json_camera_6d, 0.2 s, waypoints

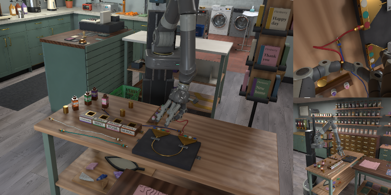R 149 118 1388, -22 94 26, -68 4 -73, 3, tips 0 -16 158, 30 103 172, 0 10 161, -30 103 172. Base. Camera 746, 5 -90 -42
{"arm": {"position": [0.149, 0.118, 1.388], "rotation": [0.701, 0.336, -0.629, -0.678, 0.042, -0.734], "gripper": 0.003, "thumb": [0.000, -0.016, 0.158], "index": [0.030, 0.103, 0.172], "middle": [0.000, 0.010, 0.161], "ring": [-0.030, 0.103, 0.172]}, "base": [0.000, 0.000, 0.000]}

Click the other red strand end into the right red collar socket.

{"arm": {"position": [0.137, 0.124, 1.368], "rotation": [0.834, 0.269, -0.481, -0.520, 0.095, -0.849], "gripper": 0.000, "thumb": [0.000, -0.002, 0.150], "index": [0.030, 0.102, 0.173], "middle": [0.000, -0.012, 0.146], "ring": [-0.030, 0.100, 0.173]}, "base": [0.000, 0.000, 0.000]}
